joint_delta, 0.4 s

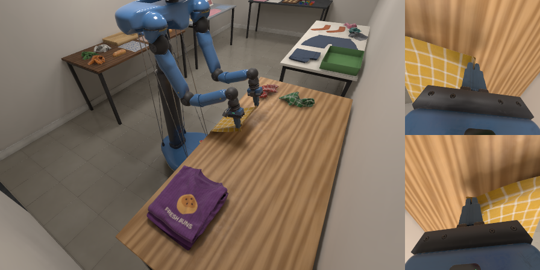R joints -9 20 97 -2 -101 -82, 595 -147 937, 27 0 -96, -96 1 -27, 2. L joints -10 20 96 -3 -100 -81, 598 135 937, 28 0 -96, 96 0 28, 3. Torso joints 707. Base. Camera 991 -1081 1798, -43 59 -68, 83 56 -4

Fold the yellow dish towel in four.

R500499501500499500498 L500500501500499500497 B565500500
